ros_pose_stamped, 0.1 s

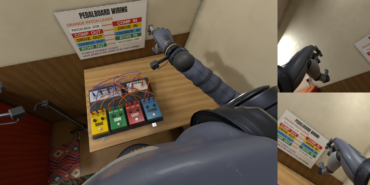R 538 -291 350, 72 0 -70, 70 -1 72, 34, tips 15 13 110, 15 80 110, 6 43 74, -10 40 66, -22 39 59. L 520 285 439, 86 0 -50, -50 0 -86, 33, tips 15 -13 110, 15 -80 110, 7 -43 74, -10 -40 66, -21 -39 60. Base. Head -25 61. Camera 110 -28 739, 45 -21 -87, -42 -91 0
right_pose: {position: {x: 0.5376, y: -0.2911, z: 0.3500}, orientation: {x: 0.653, y: 0.650, z: 0.278, w: 0.274}}
right_gripper: {position: 0.0342}
right_thumb: {thumb_x: 0.0146, thumb_y: 0.0126, thumb_z: 0.1096}
right_index: {index_x: 0.0152, index_y: 0.0803, index_z: 0.1103}
right_middle: {middle_x: 0.0065, middle_y: 0.0435, middle_z: 0.0739}
right_ring: {ring_x: -0.0098, ring_y: 0.0402, ring_z: 0.0661}
right_little: {little_x: -0.0215, little_y: 0.0390, little_z: 0.0593}
left_pose: {position: {x: 0.5204, y: 0.2854, z: 0.4386}, orientation: {x: -0.612, y: 0.613, z: -0.353, w: 0.353}}
left_gripper: {position: 0.0334}
left_thumb: {thumb_x: 0.0149, thumb_y: -0.0132, thumb_z: 0.1097}
left_index: {index_x: 0.0152, index_y: -0.0801, index_z: 0.1104}
left_middle: {middle_x: 0.0066, middle_y: -0.0431, middle_z: 0.0740}
left_ring: {ring_x: -0.0099, ring_y: -0.0403, ring_z: 0.0662}
left_little: {little_x: -0.0215, little_y: -0.0389, little_z: 0.0597}
base: {forward: 0.0000, left: 0.0000, turn_left: 0.000}
head: {pan: -0.437, tilt: 1.057}

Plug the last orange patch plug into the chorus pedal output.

right_pose: {position: {x: 0.5294, y: -0.2889, z: 0.3903}, orientation: {x: 0.637, y: 0.631, z: 0.316, w: 0.310}}
right_gripper: {position: 0.0347}
right_thumb: {thumb_x: 0.0149, thumb_y: 0.0118, thumb_z: 0.1088}
right_index: {index_x: 0.0150, index_y: 0.0809, index_z: 0.1103}
right_middle: {middle_x: 0.0065, middle_y: 0.0435, middle_z: 0.0734}
right_ring: {ring_x: -0.0098, ring_y: 0.0403, ring_z: 0.0659}
right_little: {little_x: -0.0207, little_y: 0.0388, little_z: 0.0594}
left_pose: {position: {x: 0.5204, y: 0.2856, z: 0.4386}, orientation: {x: -0.613, y: 0.613, z: -0.353, w: 0.353}}
left_gripper: {position: 0.0340}
left_thumb: {thumb_x: 0.0150, thumb_y: -0.0133, thumb_z: 0.1098}
left_index: {index_x: 0.0147, index_y: -0.0807, index_z: 0.1102}
left_middle: {middle_x: 0.0066, middle_y: -0.0431, middle_z: 0.0741}
left_ring: {ring_x: -0.0100, ring_y: -0.0402, ring_z: 0.0657}
left_little: {little_x: -0.0214, little_y: -0.0391, little_z: 0.0598}
